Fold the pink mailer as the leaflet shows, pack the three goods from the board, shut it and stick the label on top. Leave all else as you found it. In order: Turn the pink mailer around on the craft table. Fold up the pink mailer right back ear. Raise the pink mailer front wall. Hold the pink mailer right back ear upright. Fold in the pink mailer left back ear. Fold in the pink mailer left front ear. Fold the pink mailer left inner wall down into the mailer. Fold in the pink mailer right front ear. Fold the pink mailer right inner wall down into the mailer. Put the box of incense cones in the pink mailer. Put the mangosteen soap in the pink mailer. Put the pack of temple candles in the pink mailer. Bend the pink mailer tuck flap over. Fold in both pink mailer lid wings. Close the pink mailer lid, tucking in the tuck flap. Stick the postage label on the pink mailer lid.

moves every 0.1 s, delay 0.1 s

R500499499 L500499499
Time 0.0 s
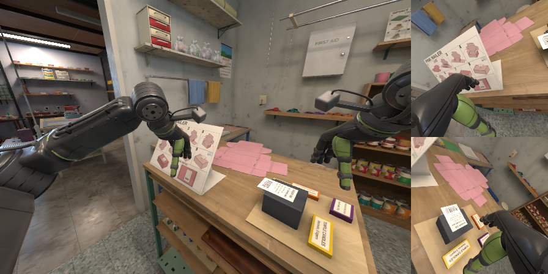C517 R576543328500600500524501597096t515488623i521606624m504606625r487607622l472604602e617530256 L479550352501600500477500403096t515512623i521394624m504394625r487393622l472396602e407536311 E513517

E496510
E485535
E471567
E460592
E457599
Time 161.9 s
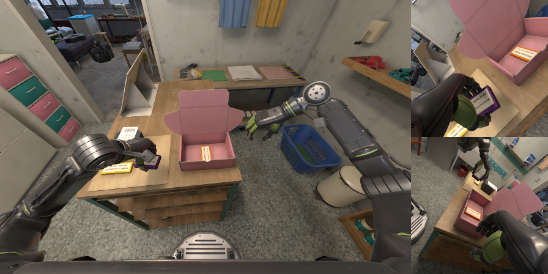C548 R551601344491600501401491508035t515521624i521572625m504572625r488573621l473575609e611582284 L447609324500600500484500401051t515487624i521421625m504421625r487422622l473425609e385599265 E500548

L535493514500526500500
L537496515500527500500
L536497516501527499500
L536499516501527499500
L536501515500527500500
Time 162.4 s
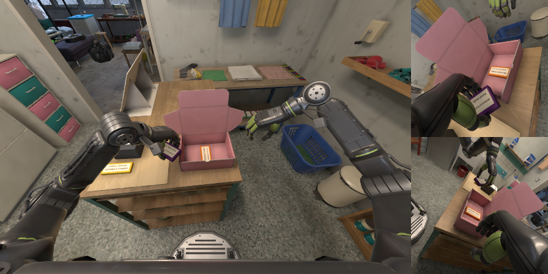C548 R551601344491600501401491508035t515521624i521572625m504572625r488573621l473575609e611582283 L466606333500600500439500420051t515487624i521421625m504421625r487422622l473425609e395599281 E500548

L536501515500527500500
L536501516501527499500
L536501515501527499500
L535501515501526500500
L532503514501525500500
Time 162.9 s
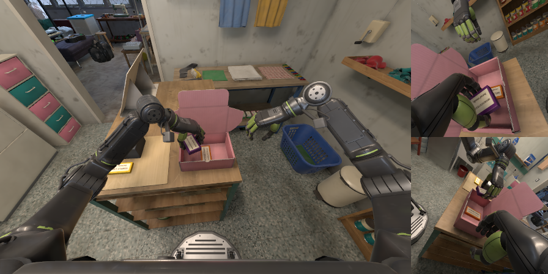C548 R551601344491600501401491508035t515521624i521572625m504572625r488573621l473575609e611582283 L486608342500600499408499461051t515487624i521421625m504421625r487422622l473425609e410597295 E500548

L529506512500522499500
L521513509500516499500
L514520506501511500500
L506526502501506500500
L501531500
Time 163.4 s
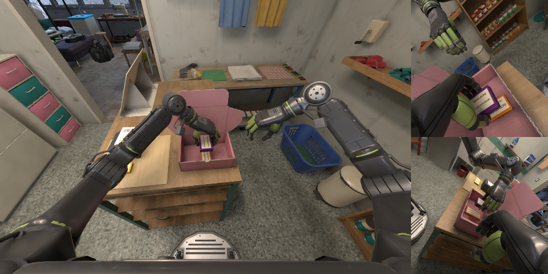C548 R551601344491600500401491508035t515521624i521572625m504572625r488573621l473575609e611582283 L499615347499600500400499492051t515487624i521421625m504421625r487422622l473425609e423594302 E500548

L499531499
L499528499
L499522499
L499515499
L499507499
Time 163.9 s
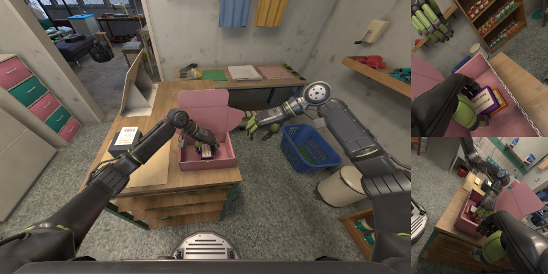C548 R551601344491600501401491508035t515521624i521572625m504572625r488573621l473575609e611582283 L499631348500600500400499493051t515487624i521421625m504421625r487422622l473425609e424600298 E500548

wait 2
Lt500495500i500502500m500501500r500501500
Lt500501500i500501500m500501500r500501500
Lt500502500i500498500m500498500r500498500l500498500
Lt500504500i500496500m500495500r500495500l500495500
Lt500506500i500492500m500492500r500490500l500487500
Lt500504500r500493500l500491500
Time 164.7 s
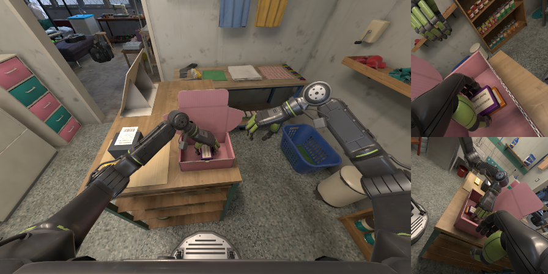C548 R551601344491600500401491508035t515521624i521572625m504572625r488573621l473575609e611582283 L499632348500600500400500493057t515490624i521418625m504418625r487419622l473421609e424601298 E500548

Lt500502500i500496500m500497500
Ll500498500
L499489499t500499500
L499471499
L499459499
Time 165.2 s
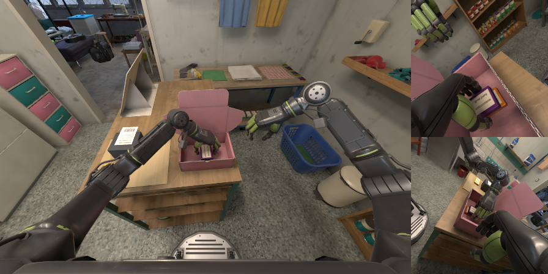C548 R551601344491600501401491508035t515521624i521572625m504572625r488573621l473575609e611582283 L499631348500600500400500493065t515493624i521413625m504414625r487413622l472411609e424600298 E500548

L498456498
L491461497501500500500
L479469495
L465479492502500500500
L451489490504500500500
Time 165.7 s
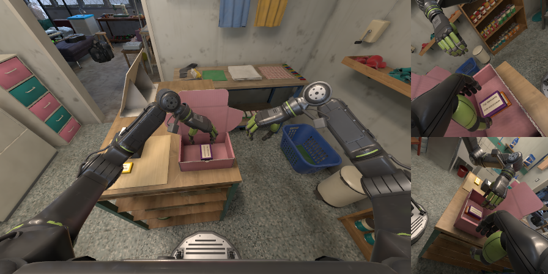C548 R551601344491600500401491508035t515521624i521572625m504572625r488573621l473575609e610582283 L493609346500600502400500493064t515493624i521413625m504414625r487413622l472411609e420593302 E500548

L442495488505500500500
L440497487504500500500
L441498487504500500500
L441499488504500501500
L441501488504500501500
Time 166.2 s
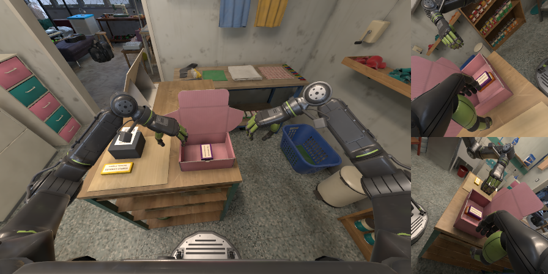C548 R551601344491600501401491508035t515521624i521572625m504572625r488573621l473575609e611582283 L465607341500600510400501492064t515493624i521413625m504414625r487413622l472411609e397593289 E500548

L441502487505500500500
L441503487505500500500
L441505487504500501500
L442506487504500501500e476485459
L441505488504500501500
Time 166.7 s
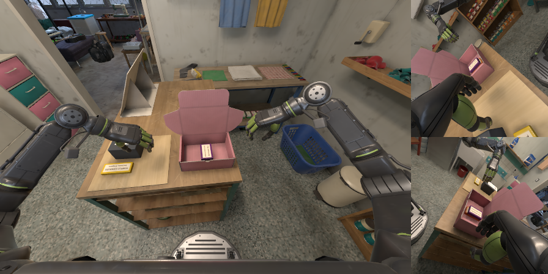C548 R551601344491600501401491508035t515521624i521572625m504572625r488573621l473575609e611582283 L429609335499598520400500493064t515493624i521413625m504414625r487413622l472411609e378586266 E500548

L441505488504500500500
L442505487505500500500
L456504489504500501500
L479502494
hold
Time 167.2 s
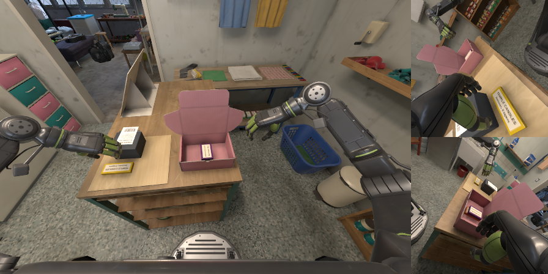C548 R551601344491600501401491508035t515521624i521572625m504572625r488573621l473575609e611582284 L401611330499596528400501493064t515493624i521413625m504414625r487413622l472412609e369576246 E500548

hold
hold
hold
hold
L501499498
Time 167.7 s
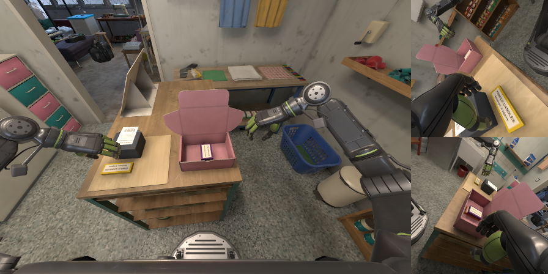C548 R551601344491600501401491508035t515521624i521572625m504572625r488573621l473575609e611582284 L401611329498596527400500493064t515493624i521413625m504414625r487413622l472412609e368576245 E500548

hold
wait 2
Lt500505501i500493499m500497500
Lt499520498i500479494m500485497r500492499l500496499
Lt500534490i500471490m500473492r501482496l499486494
Lt499536484i500466484m500465487r501469490l498476487
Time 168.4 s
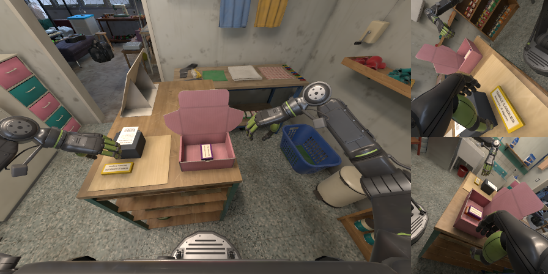C548 R551601344491600501401491508035t515521624i521572625m504572625r488573621l473575609e611582284 L401611329498596527400500493086t515504624i521400623m504405624r487409622l472410609e368576245 E500548

Lt499526484i500475486m500469485r501468487l498471480
Lt500512490r500473486l498476479
hold
Lt501501497l499494493
L501501499501500500500t501498501i500501501m500501501r500502501l500499499
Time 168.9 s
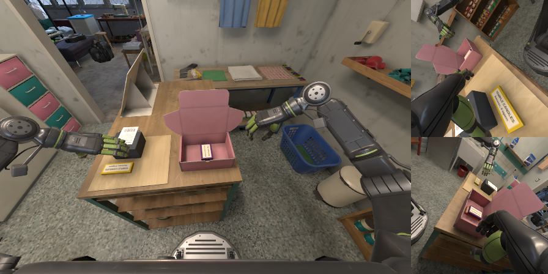C548 R551601344491600501401491508035t515521624i521572625m504572625r488573621l473575609e611582284 L401611329498596527400500493096t515536608i521370607m504370608r488370605l470377586e368576245 E500548

L501515498505499500500t500498501i500502501
L501531496508499501500t500498503i500503503m500503503
L501537496509499501500t500498501i500502501m500501500r500501501
L501535497508499501500t500499501i500502502m500502502
L501532498t500498501i500501500m500501500
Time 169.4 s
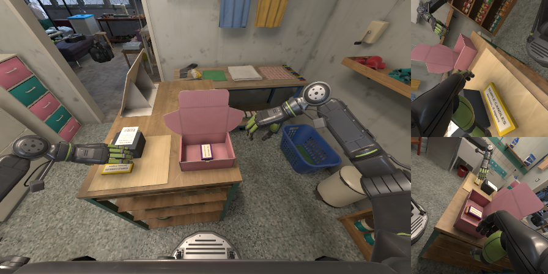C548 R551601344491600501401491508035t515521624i521572625m504572625r488573621l473575609e611582284 L401625329497592538400501491096t515533609i521373609m504372610r488373607l470377586e371583239 E500548

L501527499502500501500t500496503i500502501m500502501
L501521500t499500500i500500501m500501500
L501516499t500498501i500501501
L500508499t500502499i500499500
hold
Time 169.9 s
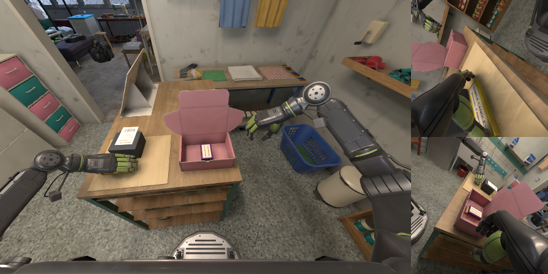C548 R551601344491600500401491508035t515521624i521572625m504572625r488573621l473575609e611582284 L401638329496591541400500491096t514532610i521374610m504373611r488373607l470377586e375591237 E500548

Lt501502499
L501499499
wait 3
L501498500
hold
hold
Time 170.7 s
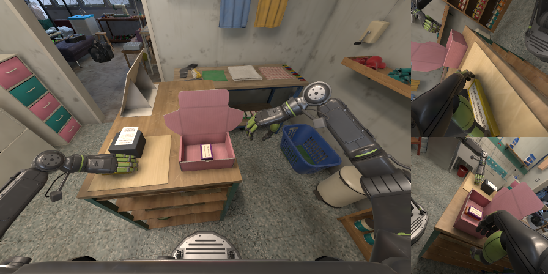C548 R551601344491600501401491508035t515521624i521572625m504572625r488573621l473575609e611582284 L402637329496591541400500491096t515534609i521374610m504373611r488373607l470377586e375591237 E500548

hold
Lt500493506i500512509m500510509r500511509l502511511
Lt500487509
Lt500489508i500513509m500511509r500512509l501511510
Lt500501500i500506504m500506504l500504504
Lt501502498i500503501m500499498
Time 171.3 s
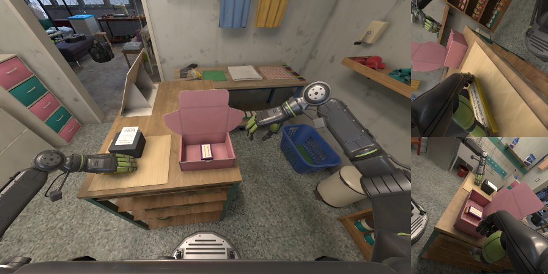C548 R551601344491600501401491508035t515521624i521572625m504572625r488573621l473575609e611582284 L401637329496591541400500491096t515527615i521382617m504384620r488384617l472389597e375591237 E500548

Lt501500499
Li500503500
Lt500494503i500506503m500502501r500503502l500502501
Lt500495503
hold
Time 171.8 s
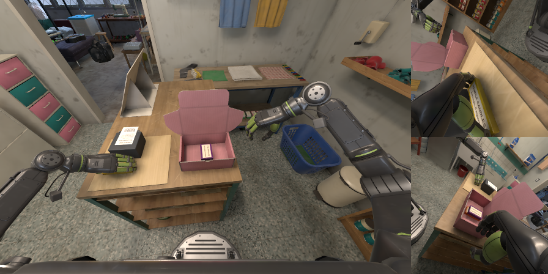C548 R551601344491600501401491508035t515521624i521572625m504572625r488573621l473575609e611582284 L402637329497591541400500491096t515527615i520383617m504383618r488387618l472392600e375591237 E500548

Lt500497501i501507503m500502501r500503501l499499500
L499500499i501508504m500503502l499499499
L500498499t499498501r500504501
L500498499r500503501
Lt498497502i500509504
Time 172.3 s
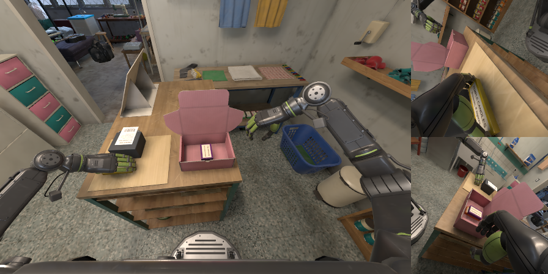C548 R551601344491600501401491508035t515521624i521572625m504572625r488573621l473575609e611582284 L402637329497591541400500491096t516524616i521384619m504386620r488388619l472394601e375591237 E500548

hold
hold
hold
hold
hold
L500482499
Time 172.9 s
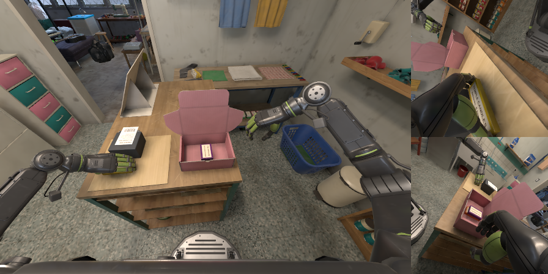C548 R551601344491600501401491508035t515521624i521572625m504572625r488573621l473575609e611582284 L401637329496591541400500491096t516523617i521384619m504385621r488388619l472394601e375591237 E500548

L500465499
L500459499
L501460499
L503461499
L507463500
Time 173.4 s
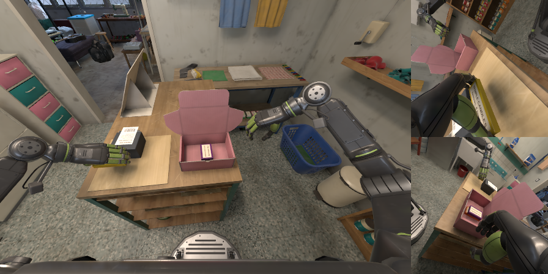C548 R551601344491600501401491508035t515521624i521572625m504572625r488573621l473575609e611582284 L402619329496591541400500491096t516523617i521384619m504386621r488389619l472394601e371584237 E500548

L520471503
L536481506t498498500m500503501r501503501
L549489508
L557493510
L561495511
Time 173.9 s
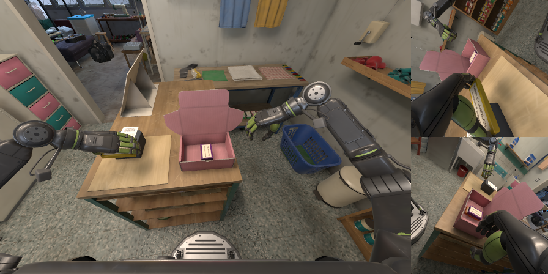C548 R551601344491600501401491508035t515521624i521572625m504572625r488573621l473575609e611582284 L419608332496591540400499491096t515523617i521384619m504386621r488390620l472394601e369577245 E500548

L562496511
L561496510501501499500
L561496510
L561497510
L561498510
